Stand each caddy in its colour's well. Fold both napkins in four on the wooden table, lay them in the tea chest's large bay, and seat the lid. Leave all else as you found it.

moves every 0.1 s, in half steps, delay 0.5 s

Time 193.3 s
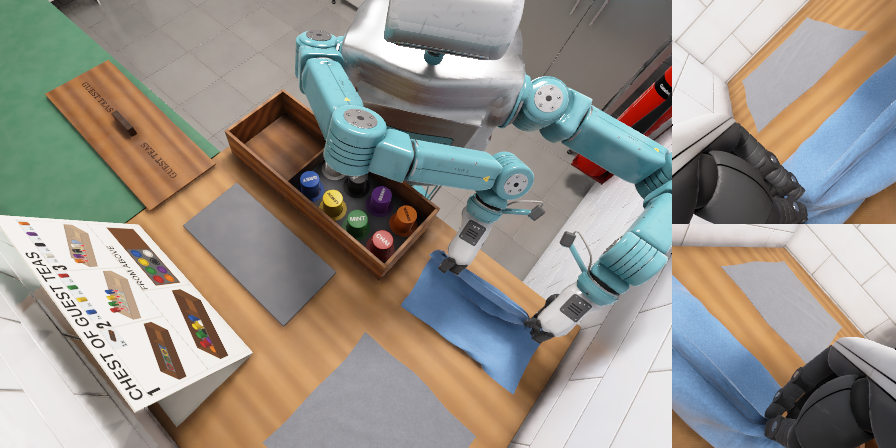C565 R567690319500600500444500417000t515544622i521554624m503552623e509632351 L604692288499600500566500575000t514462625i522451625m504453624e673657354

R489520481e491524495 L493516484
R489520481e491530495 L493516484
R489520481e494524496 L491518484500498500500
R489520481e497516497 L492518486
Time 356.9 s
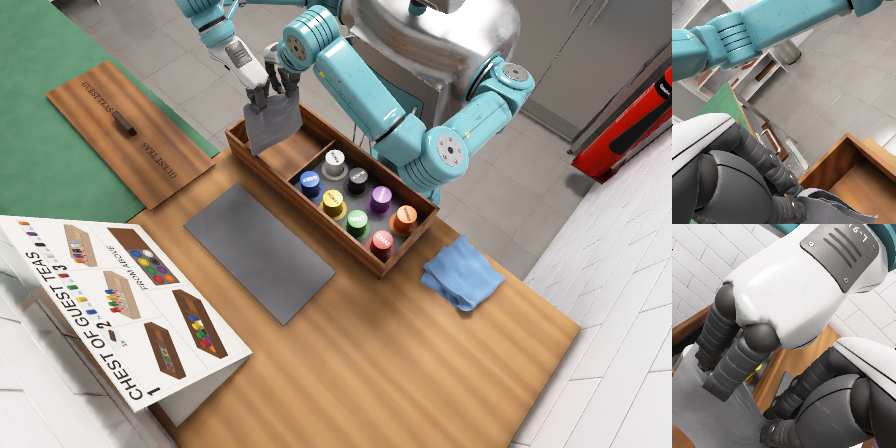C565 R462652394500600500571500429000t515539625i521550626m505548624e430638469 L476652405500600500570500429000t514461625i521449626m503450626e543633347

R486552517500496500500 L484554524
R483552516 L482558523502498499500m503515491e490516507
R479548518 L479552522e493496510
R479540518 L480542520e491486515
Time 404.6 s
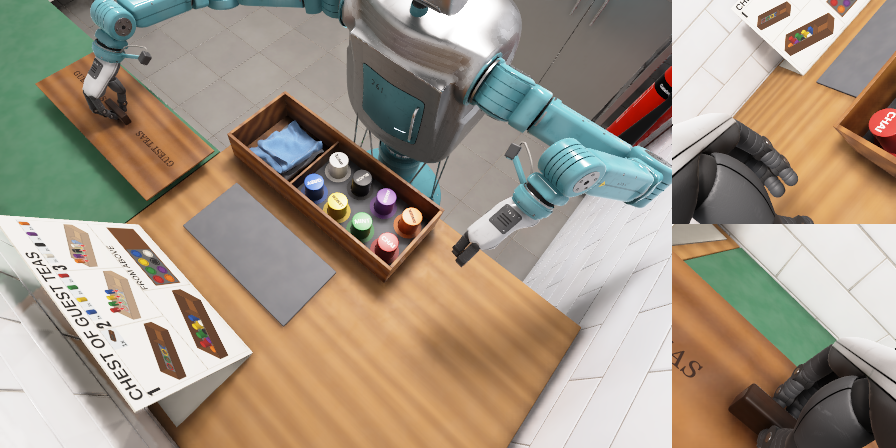C565 R364692421499600500430499429011t517534624i521560625m505561625e429654491 L568666319500600500579500561029t515475624i521431625m504431625e650650351

R528448503
R534460503
R544472500t501536481m501489495
R553476496
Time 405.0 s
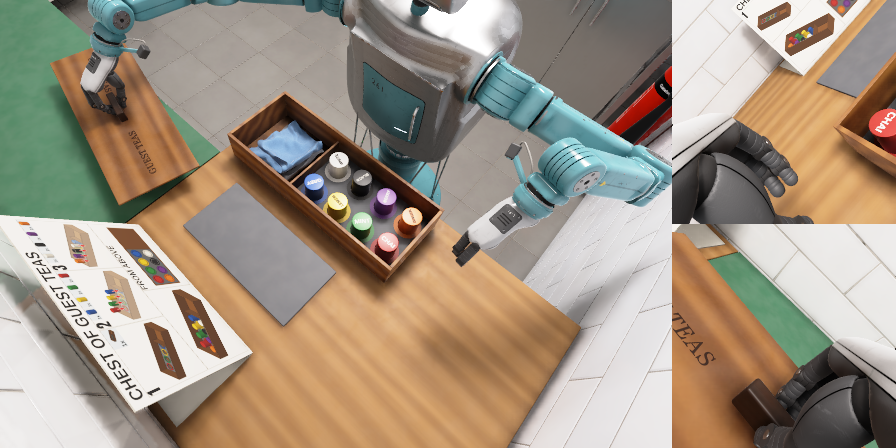C565 R366686422500600500430500429011t519534624i520561626m504559625e430650492 L568666319500600500579500561029t515475624i521431625m504431625e650650351

R560478493
R568482490
R573484487
R575484487t500536481
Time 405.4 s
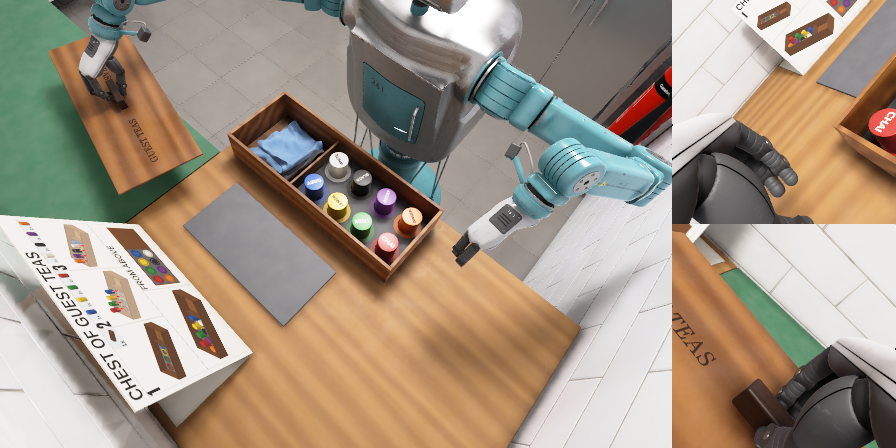C565 R372677422500600500430500429011t519534624i520561626m504559625e430648496 L568666319500600500579500561029t515475624i521431625m504431625e650650351

R576486484e503490512
R573490483502498499500
R573492483
R571494482
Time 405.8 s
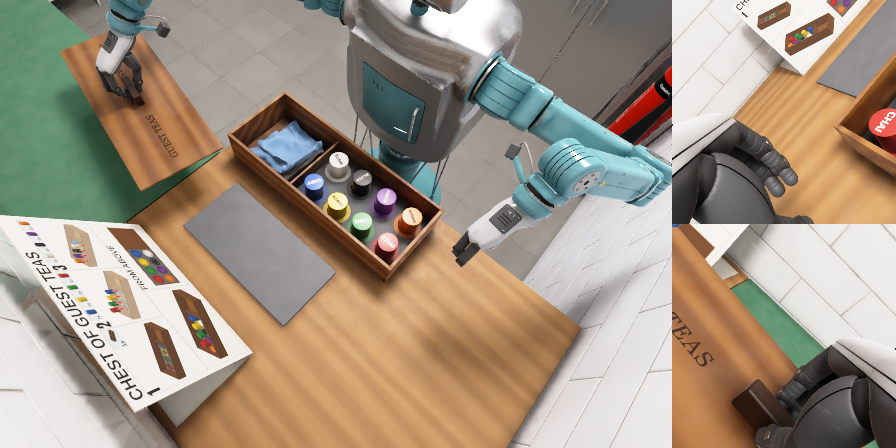C565 R385674420500600500430499429011t518534624i520561626m504559625e431648501 L568666319500600500579500561029t515475624i521431625m504431625e650650351

R566494482
R564496481
R564496481
R565496480
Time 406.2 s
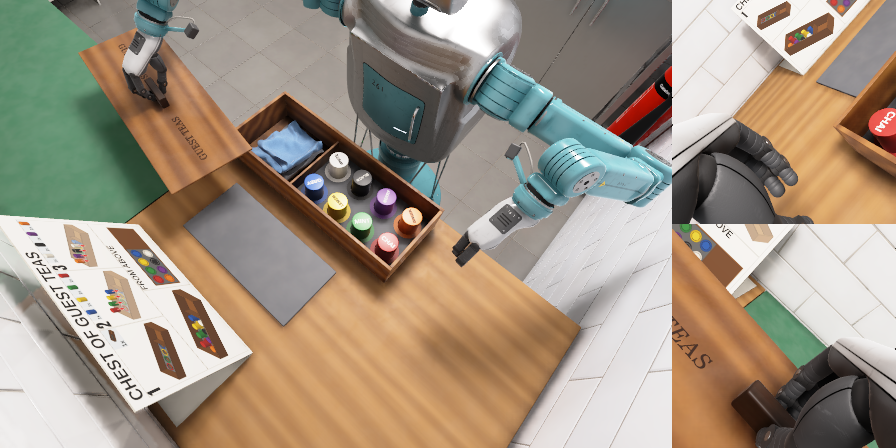C565 R401672417500600500430500428011t517534624i520561625m504560626e432647502 L568666319500600500579500561029t515475624i521431625m504431625e650650351

R565496480
R565496478
R563496479499498498500e496490471
R564496476e496486467
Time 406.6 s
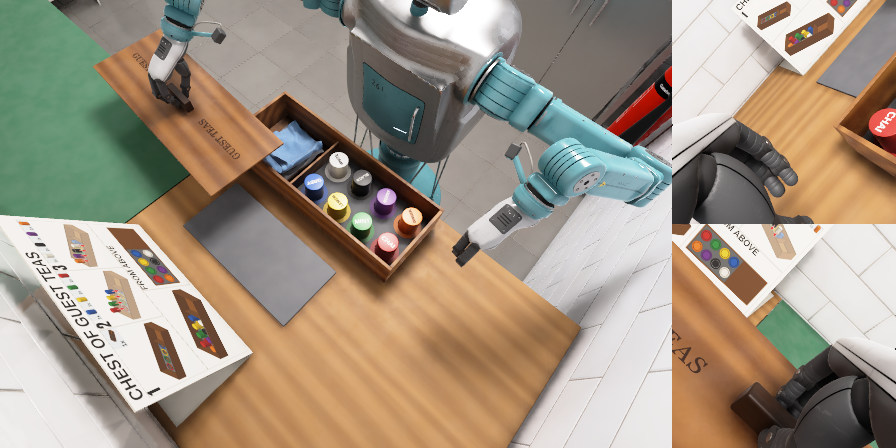C565 R415671413500600500431500428011t515534624i520561625m504561626e431646500 L568666319500600500579500561029t515475624i521431625m504431625e650650351

R564496476
R564498476t503535482m500486493
R564496476
R564496476
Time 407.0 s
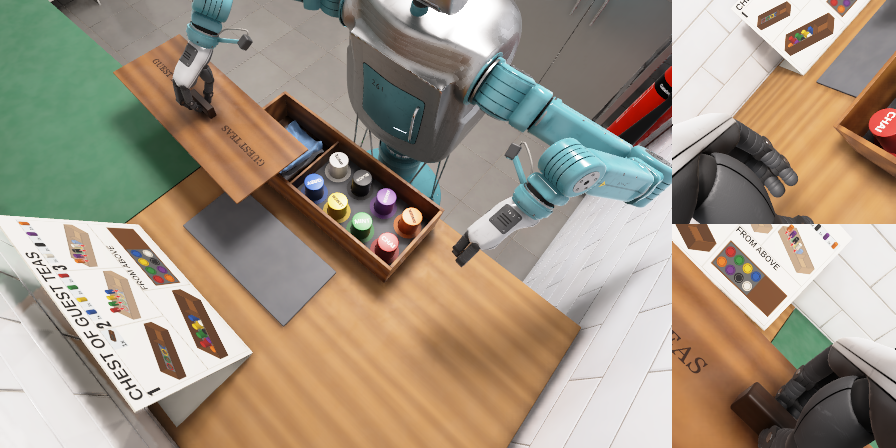C565 R429671408500600500431500428011t515535624i520561625m504561626e430645494 L568666319500600500579500561029t515475624i521431625m504431625e650650351

R563496474
R563496474500498500500
R563496474
R563496474
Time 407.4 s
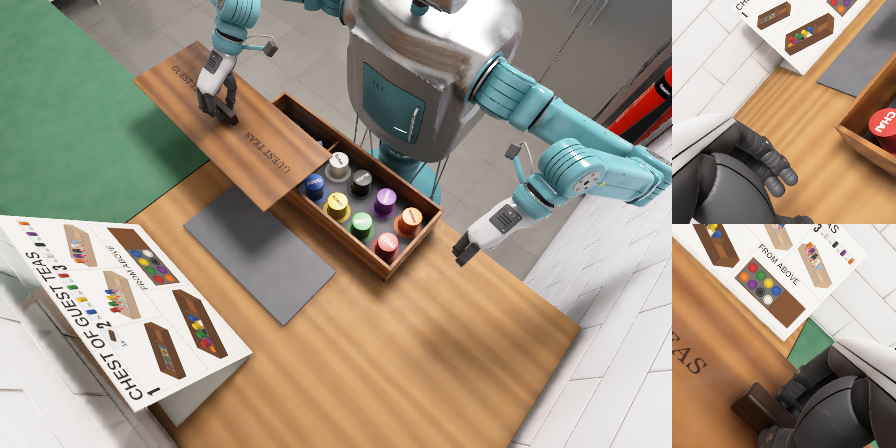C565 R443671403501600500431500427011t515534624i520561625m504561626e429643484 L568666319500600500579500561029t515475624i521431625m504431625e650650351

R564496472e516472438
R566498471e524456439
R566498471e527452442
R568498470502498499500e533454440
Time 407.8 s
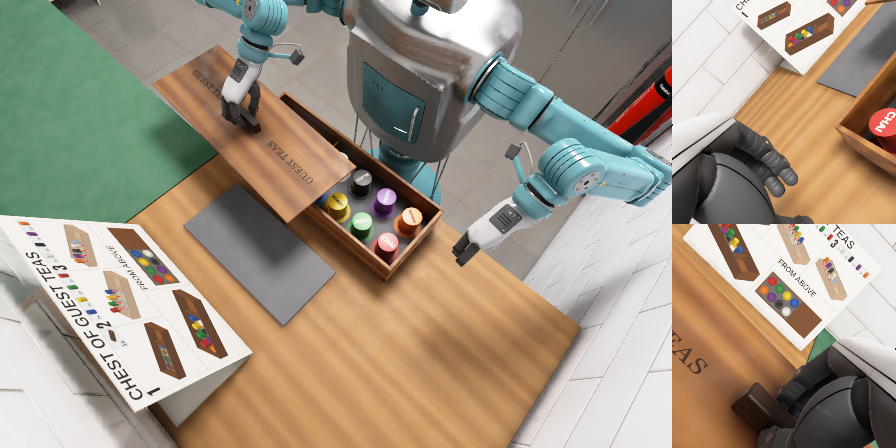C565 R456671398500600500432500427011t515534624i520561625m503560626e430642471 L568666319500600500579500561029t515475624i521431625m504431625e650650351

R570498469e537454440
R570500469e540460441
R568502470e543472439
R565504469e543486439
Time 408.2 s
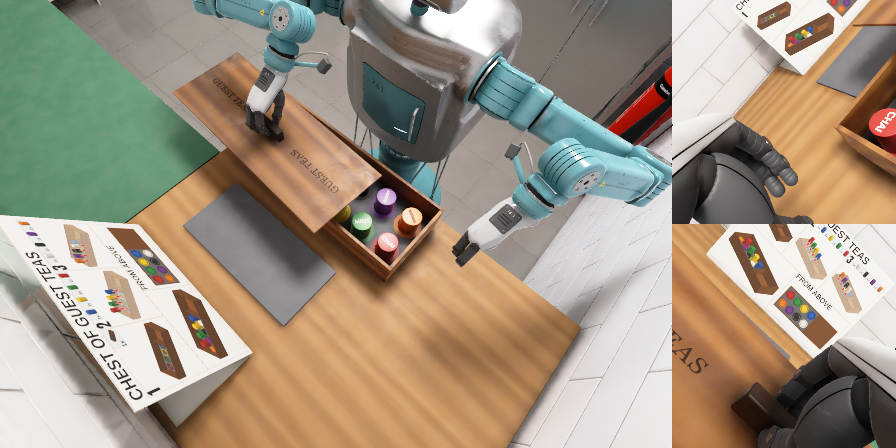C565 R470671392500600500432500427011t515534624i520561625m503560626e435634458 L568666319500600500579500561029t515475624i521431625m504431625e650650351

R561504471e542488447
R554504474498498501500e542480457
R545506478e540476467
R531514482e527486477
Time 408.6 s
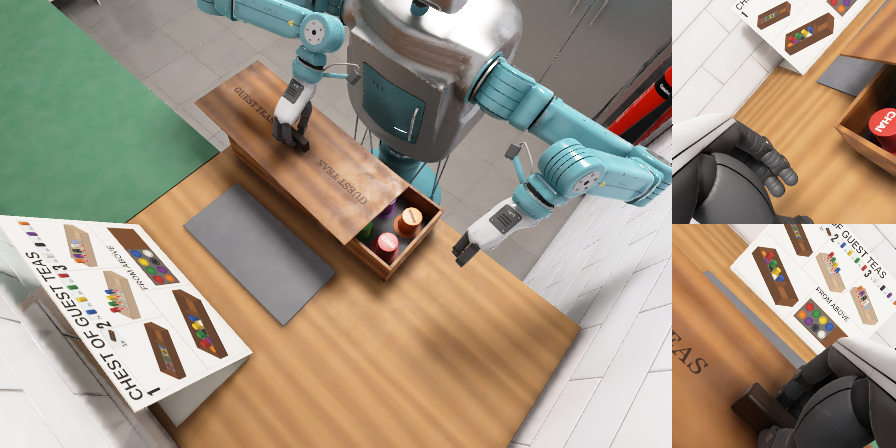C565 R485672385501600501432501426011t515534624i520561625m503560626e443627445 L568666319500600500579500561029t515475624i521431625m504431625e650650351

R523522488t502535482e516500482
R514522492
R508518494
R504510498
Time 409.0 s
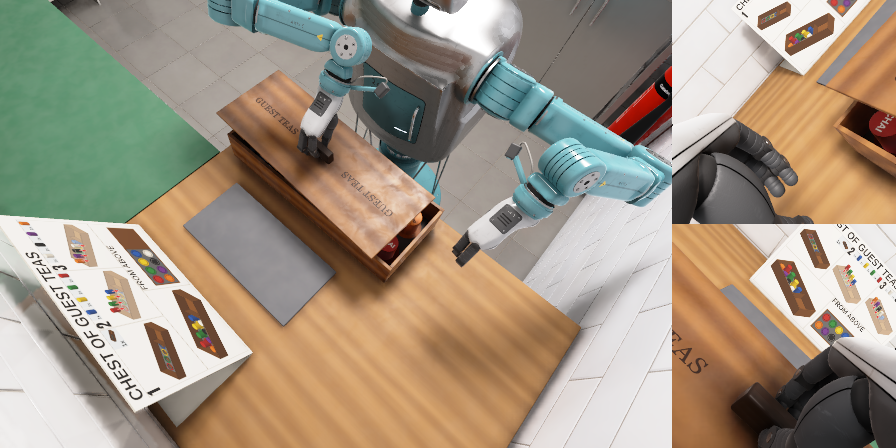C565 R497673379500600500433500426011t515534624i520561625m503560626e452623435 L568666319500600500579500561029t515475624i521431625m504431625e650650351

hold
hold
hold
hold
